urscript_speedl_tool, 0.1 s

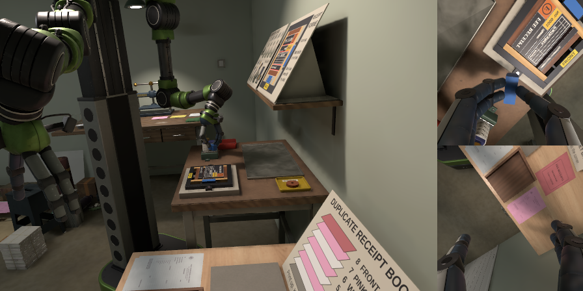R -312 200 424, 0 100 0, 86 0 -50, 126, tips 0 -75 146, 12 74 147, -12 74 147. L -53 344 1182, 2 100 -6, -84 -2 -54, 15, tips 0 17 145, 12 -14 146, -12 -15 146. Base. Camera 473, -2 29 96, 100 7 0

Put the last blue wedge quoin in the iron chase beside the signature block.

speedl(in_tool([0.000, 0.000, 0.000, 0.00, 0.00, 0.00]), a=5) # right
rq_move(0) # right
set_thumb([0.000, 0.000, 0.000]) # right
set_index([0.000, 0.000, 0.000]) # right
set_middle([0.000, 0.000, 0.000]) # right
speedl(in_tool([0.114, 0.191, 0.043, -0.11, -0.04, 0.76]), a=5) # left
rq_move(254) # left
set_thumb([0.000, 0.000, 0.000]) # left
set_index([0.000, 0.000, 0.000]) # left
set_middle([0.000, 0.000, 0.000]) # left
set_base([0.000, 0.000, 0.00])
